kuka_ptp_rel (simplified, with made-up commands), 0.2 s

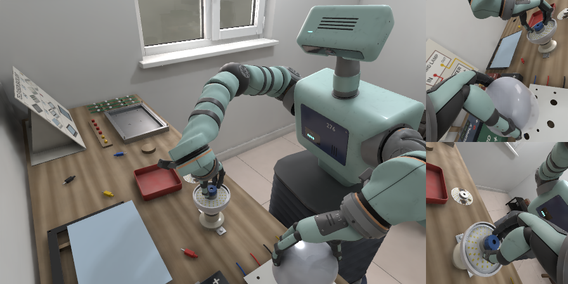R joints 130 11 -115 49 -90 143 -43, 504 18 125, 0 0 -100, -79 -61 0, 32, tips 13 16 104, 17 62 105, 3 61 105. L joints 35 83 13 128 121 -103 57, 448 299 193, 0 0 -100, -91 41 0, 81, tips 13 13 102, 18 -89 104, 4 -89 106. Torso joints 143. Base. Camera 696 475 591, -33 -77 -54, -92 39 0

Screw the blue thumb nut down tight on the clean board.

R: PTP_REL {A1 4.04, A2 0.28, A3 -0.01, A4 9.30, A5 -4.44, A6 -7.79, A7 -11.55}
R: GRIP(32.8)
L: PTP_REL {A1 0.22, A2 0.07, A3 -0.24, A4 0.02, A5 -0.03, A6 0.04, A7 0.09}
L: GRIP(74.5)
L: SET_thumb({thumb_x 1.1, thumb_y 1.0, thumb_z 0.0})
